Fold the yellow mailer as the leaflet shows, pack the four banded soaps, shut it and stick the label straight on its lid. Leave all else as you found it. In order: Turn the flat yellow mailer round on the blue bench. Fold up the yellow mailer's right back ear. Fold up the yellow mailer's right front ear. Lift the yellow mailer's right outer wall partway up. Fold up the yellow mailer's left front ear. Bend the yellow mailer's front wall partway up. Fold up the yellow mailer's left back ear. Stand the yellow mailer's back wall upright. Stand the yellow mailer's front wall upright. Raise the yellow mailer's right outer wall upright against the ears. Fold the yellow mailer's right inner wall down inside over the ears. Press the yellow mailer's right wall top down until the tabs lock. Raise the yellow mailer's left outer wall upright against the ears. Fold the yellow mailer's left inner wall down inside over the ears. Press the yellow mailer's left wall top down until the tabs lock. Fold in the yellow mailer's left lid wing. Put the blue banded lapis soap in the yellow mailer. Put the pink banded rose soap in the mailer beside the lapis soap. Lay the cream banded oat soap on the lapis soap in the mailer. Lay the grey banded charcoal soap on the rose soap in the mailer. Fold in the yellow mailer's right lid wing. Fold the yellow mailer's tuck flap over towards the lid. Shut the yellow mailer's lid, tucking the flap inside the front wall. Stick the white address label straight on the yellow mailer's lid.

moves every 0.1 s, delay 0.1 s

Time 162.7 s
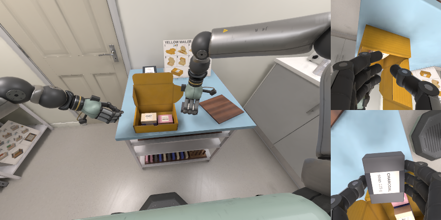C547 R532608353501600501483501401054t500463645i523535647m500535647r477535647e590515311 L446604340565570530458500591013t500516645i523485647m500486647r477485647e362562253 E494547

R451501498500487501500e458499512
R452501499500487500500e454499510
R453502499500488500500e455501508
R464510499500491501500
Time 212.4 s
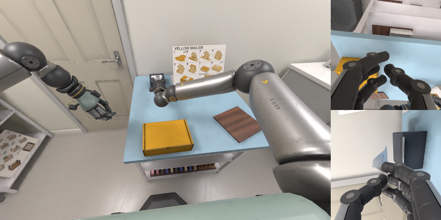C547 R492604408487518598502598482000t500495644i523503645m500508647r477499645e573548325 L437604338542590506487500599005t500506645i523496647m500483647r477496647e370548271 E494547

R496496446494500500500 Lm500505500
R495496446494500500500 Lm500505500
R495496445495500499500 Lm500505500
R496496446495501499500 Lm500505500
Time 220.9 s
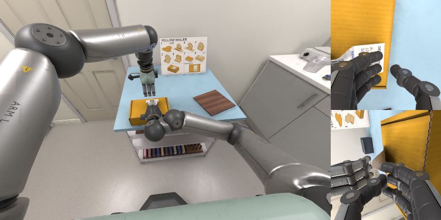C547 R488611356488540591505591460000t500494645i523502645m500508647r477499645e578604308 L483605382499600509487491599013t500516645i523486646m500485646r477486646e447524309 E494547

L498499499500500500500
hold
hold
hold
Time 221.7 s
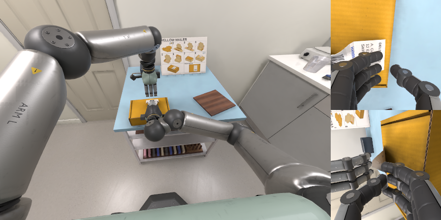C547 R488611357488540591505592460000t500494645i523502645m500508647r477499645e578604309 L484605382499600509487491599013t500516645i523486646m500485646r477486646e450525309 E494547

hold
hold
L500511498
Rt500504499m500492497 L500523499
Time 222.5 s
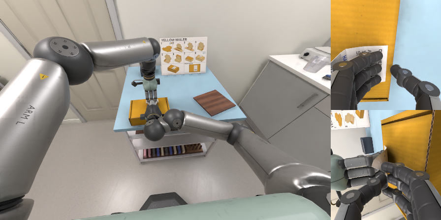C547 R488610357488540591505591460000t500493645i523502645m500510648r477499645e578604308 L484616382499600508487492599013t500516645i523486646m500486646r477486646e449531311 E494547

R499496498500500499500t500499500m500500499 L500507498
Rt500496500i500504500m500501498r500504500 L500506499500499500500i500499501
R499497499t500493500i500507501m500503498r500509501 Lr500498501
Ri500508501m500502497r500510501 L500506499500500500500i500498502m500498502r500498502
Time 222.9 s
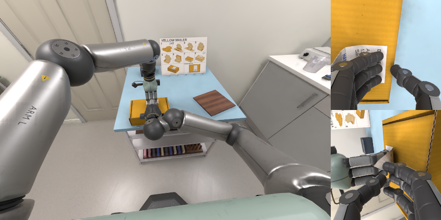C547 R487610357488541591506591460007t500490645i523506645m500515648r477503645e577605309 L484616382499600508486492599012t500517645i523487646m500487645r477487645e449531311 E494547

Rr500509501 Li500497502r500497502
Ri500504501m500498497
Ri500503501r500503501 Lm500497502
Rt500495500i500505501m500499498r500505501 Li500496502r500496502
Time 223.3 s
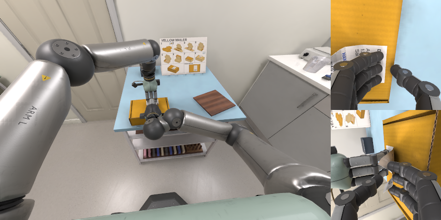C547 R487610357488541591506591460014t500486645i523512646m500518647r477511646e577605309 L484616382499600508487492599012t500517645i523487646m500487646r477487646e449531311 E494547

R500497499t500492500i500508500m500503498r500508500 Lm500497502
R500496499t500492500i500508500m500505498r500509500 Lm500496502
R500496499t500494500i500506500m500505499 Li500495502r500496502
R499496499 Lm500496502
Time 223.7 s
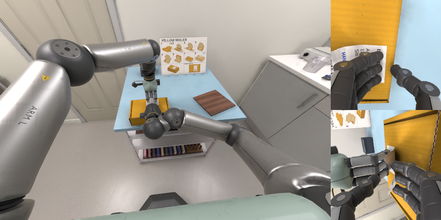C547 R487609358488541591506591460026t500480645i523519646m500524646r477519646e577605309 L484616382499600508486492599012t500517645i523487646m500486646r477487646e449531311 E494547

R499496499 Lr500495502
R500497498
R500497496m500498500 Li500495502m500496502
R501498493m500497500
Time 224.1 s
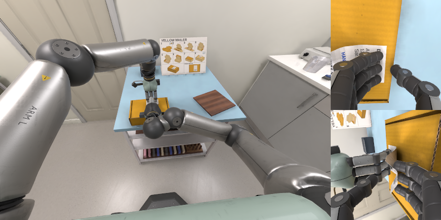C547 R487608357488541591506591460031t500477645i523521647m500526646r477521647e577606308 L484616382499600508487492599013t500516645i523486646m500486646r477486646e449531311 E494547

R501499491m500497501 Li500494502m500496502
R501499489m500497501 Lm500495502r500495502
R502500486
R502500489m500498500
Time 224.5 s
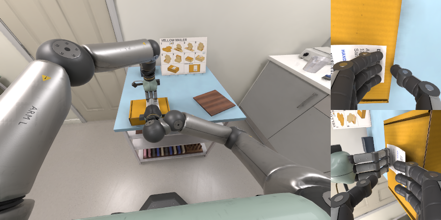C547 R488608352488541591506591460027t500477645i523521647m500523647r477521647e577609306 L483616383499600508486491599013t500516645i523486646m500486646r477486646e449531311 E494547

L500507498r500495502
hold
Li500494503r500494503
Lm500495503
hold
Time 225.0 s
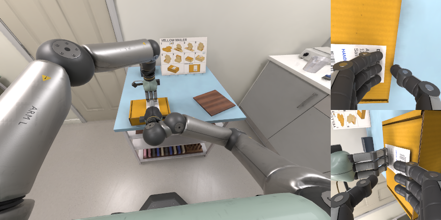C547 R488608351488541591506591460026t500477645i523521647m500522647r477521647e576609306 L483616383499600509486491599013t500517645i523486647m500485647r477485647e449531311 E494547

R499500500 Li500494502
hold
Lm500495502
Lr500494502
hold
Lm500495501r500494501
R504501498499501500500
R517505492495501500500
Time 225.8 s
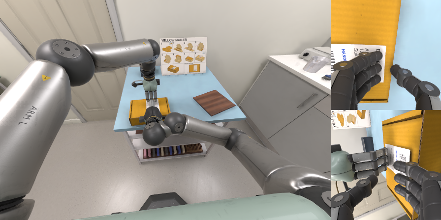C547 R489608351489541590506591459026t500477645i523521647m500522647r477521647e577610305 L483616383499600509486491599014t500517645i523485647m500485647r477485647e449531311 E494547

R528510488492500500500
R530516490493500500500 Lr500495502
R525520495496500499500 Lm500496502
R518524502 Li500494502
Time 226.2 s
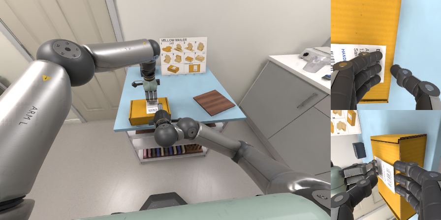C547 R500615347489550586506587450026t500477645i523521647m500522647r477521647e587618294 L483616383499600509486491599014t500517645i523485647m500485646r477485646e449531311 E494547

R512524506
R506515508 L500507497
R501507507 L500506495
L501506491
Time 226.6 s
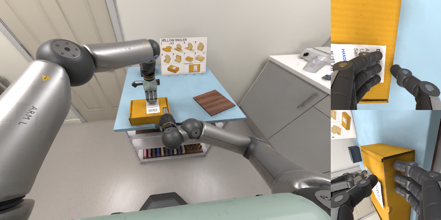C547 R504622350489550586506587451026t500477645i523521647m500522647r477521647e594611297 L483616382499600509486491599013t500517645i523485646m500486646r477485646e448531311 E494547

R499500500 L501505487r500495502
L502505482
L502505480m500494502
L503505479
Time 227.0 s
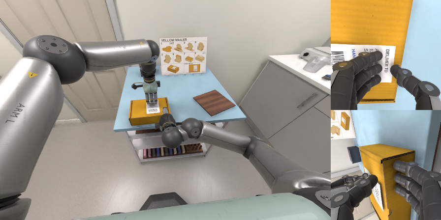C547 R504622350489550586506587450026t500477645i523521646m500522647r477521646e594612297 L484616378499600509487491599012t500517645i523485646m500486646r477486646e444529311 E494547

L503505479
L502505478
L502505478r500494502
L502504479m500494502
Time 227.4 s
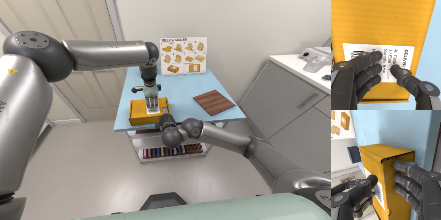C547 R504622350489550586506587450026t500477645i523521646m500522647r477521646e594612297 L485616369499600509487491599013t500517645i523485647m500486647r477486647e437527310 E494547

L502504479m500494502r500494502
Ri500499501 L502504479500500499500
L502504481
L501504488
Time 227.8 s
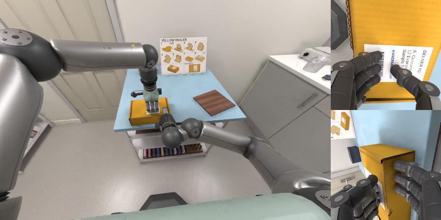C547 R504622350489550586506587450026t500477645i523521647m500522647r477521646e594612297 L486617361499600509486491599014t500517645i523485647m500485647r477484647e432526309 E494547

hold
Li500495502
Ri500499500 Lr500496501
hold
R500500501500500500500i500500499 Lr500497501
hold
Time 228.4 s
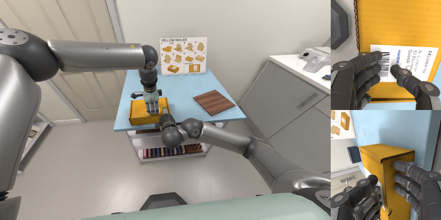C547 R504622350489550586506586450026t500477645i523521647m500522647r477521646e593612297 L486617361499600509486491599014t500517645i523485647m500485647r477484647e432526309 E494547

Lm500496501
R501495499 L499500497t500503500i500492502m500492501r500494501
R505482496498499500500 L499487497t500506501i500488502m500488501r500490501e504485495
R509471496495499500500t500497500i500502500m500502500r500502500 L497476498t500510500i500483500m500485500r500486500e502476491
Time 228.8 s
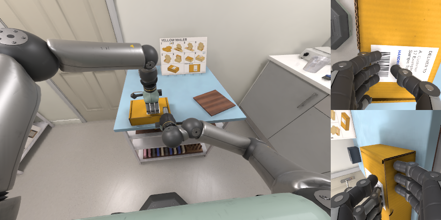C547 R505619349489552585507586449026t500477645i523521646m500522647r477522646e593617292 L486615360499600508486492599022t500518645i523479648m500479648r477480648e432523307 E494547

R514469503492500499500t500494500i500506500m500506500r500506500 L490475497500500498500t500512500i500489499m500490499r500490499e490483491
R516471513491500498500t500490500i500509500m500509500r500509500 L482484495500500496500t500513500i500492498m500493499r500492499e478492492
R517475523489501498500t500489500i500511500m500511500r500511500 L473490496500501494500t500513500i500494499m500493499r500493499
R520476535486501497500t500488500i500512500m500512500r500512500 L463493496499501492500t500513500i500492500m500492500r500491500
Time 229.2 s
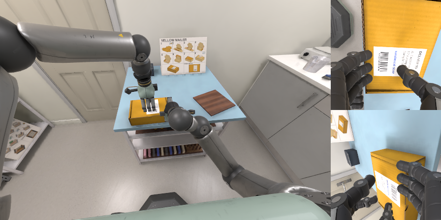C547 R512607355489564576508577436042t500470645i523529646m500529647r477529647e567634275 L479607359504600509487492599045t500531645i523468647m500468647r477468647e423518304 E494547

R519480537486500497500t500488500i500512500m500512500r500512500 L456495494499500490500t500511500i500491500m500491500r500491500
R513486526490500498500 L454495493499500490500t500508500r500493500
R508491513495501499500r500505500 L456494492499500490500
Rm500502500 L456494492499500490500
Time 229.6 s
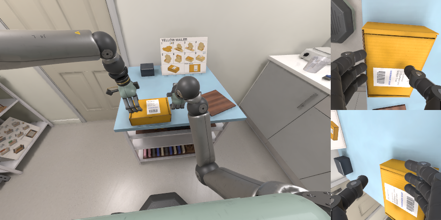C547 R519602366491576564510565424063t500459645i523540646m500540647r477540647e547629281 L461605356520598507486496599064t500541645i523459647m500460647r477460647e400521293 E494547

R502498500500500500500 L455495492500501490500e461508473
R501499499 L454496493500501490500
Rt500499500 L454495493499500490500
L455496493499500490500
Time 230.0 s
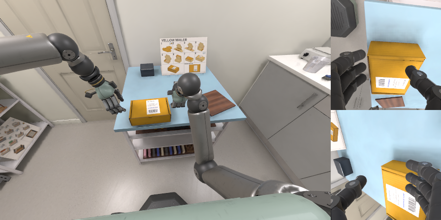C547 R519602367491576564510564424065t500458645i523541646m500541647r477541647e547629282 L441603354535593506486498599065t500542645i523459647m500459647r477459647e383526281 E494547

L463497494499500492500
L481497496
L496498498
hold
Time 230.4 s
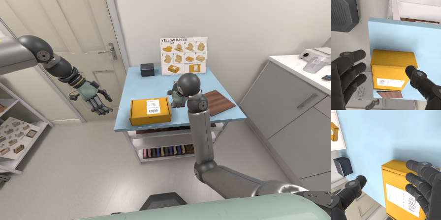C547 R519602367491576564510565424065t500458645i523541646m500541647r477541647e547629282 L431602352542590506486500599065t500542645i523459647m500459647r477459647e378528276 E494547

L502499500500500500500
hold
hold
hold
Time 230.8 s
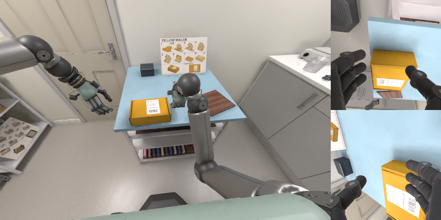C547 R519602367491576564510565424065t500458645i523541646m500541647r477541647e547629282 L430602353542590505486500599065t500542645i523459647m500459647r477459647e378528276 E494547

hold
R503499499 L503499499
R503499499
hold
